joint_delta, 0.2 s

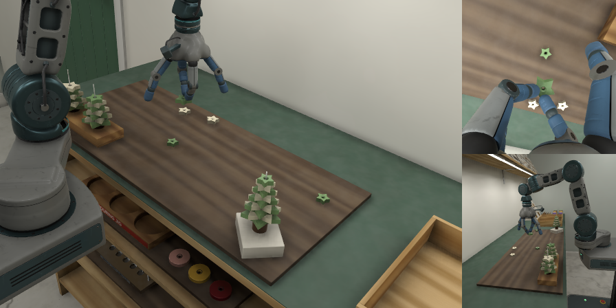R joints -51 65 8 102 1 70 -77, 507 45 146, 0 0 -100, 45 89 0, 6, tips 0 -12 157, 98 0 155, 0 13 158, -98 0 155. Torso joints 564. Base. Camera -202 -710 639, 64 54 -54, 67 -74 6

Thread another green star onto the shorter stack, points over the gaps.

R458490453513494540573494t500514492m500480488r500500500 B500500500
